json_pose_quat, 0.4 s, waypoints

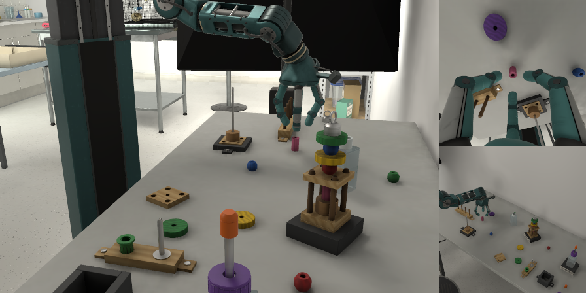R 524 222 74, -1 0 -100, -36 -93 0, 44, tips 0 -31 152, 26 15 152, -26 15 153. Base. Camera 1193 -589 372, -72 61 -33, 65 76 -1
{"arm": {"position": [0.524, 0.222, 0.074], "rotation": [0.001, 0.983, -0.183, -0.004], "gripper": 0.044, "thumb": [0.000, -0.031, 0.152], "index": [0.026, 0.015, 0.152], "middle": [-0.026, 0.015, 0.153]}, "base": [0.000, 0.000, 0.000]}

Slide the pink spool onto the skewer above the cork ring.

{"arm": {"position": [0.524, 0.221, 0.043], "rotation": [0.001, 0.983, -0.183, -0.003], "gripper": 0.025, "thumb": [0.000, -0.024, 0.151], "index": [0.019, 0.011, 0.150], "middle": [-0.019, 0.011, 0.151]}}
